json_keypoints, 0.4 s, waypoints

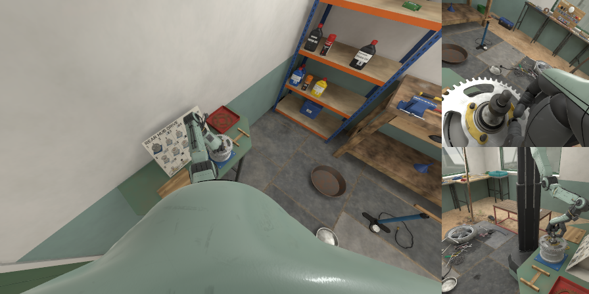R 620 -5 146, 10 -9 -99, -66 -75 0, 2, tips 22 41 129, 24 70 131, 8 53 79, -13 51 69. Base. Head -3 58. Camera 100 -4 992, 53 -3 -85, -5 -100 0
{"arm": {"points": [607.1, 6.2, 265.2, 626.8, 3.7, 146.4, 612.4, -12.9, 146.4], "thumb": [22.4, 40.7, 128.8], "index": [24.3, 70.2, 131.3], "middle": [8.4, 53.3, 78.6], "ring": [-13.5, 51.4, 69.1]}, "base": [0.0, 0.0, 0.000], "head": [-0.055, 1.013]}

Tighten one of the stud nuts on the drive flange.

{"arm": {"points": [601.9, -7.0, 264.4, 620.0, 4.3, 145.6, 617.6, -21.4, 145.6], "thumb": [22.3, 38.6, 128.7], "index": [23.3, 74.2, 131.3], "middle": [8.4, 52.7, 85.5], "ring": [-13.5, 49.6, 75.5]}, "base": [0.0, 0.0, -0.001]}
